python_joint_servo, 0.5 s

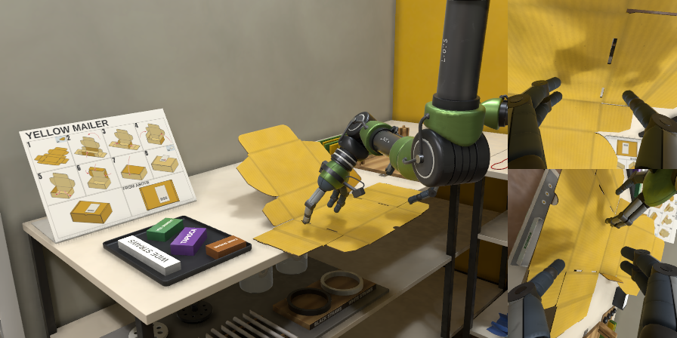R joints -15 -31 122 5 -78 -23, 369 -91 885, 65 49 -58, 46 36 81, 82, tips 0 -50 145, 12 49 147, -12 49 147. L joints -31 -3 95 -43 -94 -52, 484 98 835, 41 -4 -91, -1 100 -4, 89, tips 0 54 145, 12 -53 147, -12 -52 147. Torso joints 703. Base. Camera -307 1022 1306, 72 -64 -28, -67 -74 -5
right.servo_j([-0.258, -0.541, 2.131, 0.086, -1.355, -0.409])
right.gripper.move(0.082)
right.move_thumb(0.000, -0.050, 0.145)
right.move_index(0.012, 0.049, 0.147)
right.move_middle(-0.012, 0.049, 0.147)
left.servo_j([-0.535, -0.046, 1.651, -0.757, -1.646, -0.909])
left.gripper.move(0.089)
left.move_thumb(0.000, 0.054, 0.145)
left.move_index(0.012, -0.053, 0.147)
left.move_middle(-0.012, -0.052, 0.147)
torso.move(0.703)
base.move(0.000, 0.000, 0.000)

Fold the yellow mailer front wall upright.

right.servo_j([-0.625, -0.541, 1.981, -0.003, -1.250, 0.382])
right.move_thumb(0.000, -0.049, 0.145)
left.servo_j([-0.457, 0.120, 1.503, -0.672, -1.809, -1.127])
left.gripper.move(0.090)
left.move_thumb(0.000, 0.055, 0.146)
left.move_middle(-0.012, -0.053, 0.147)
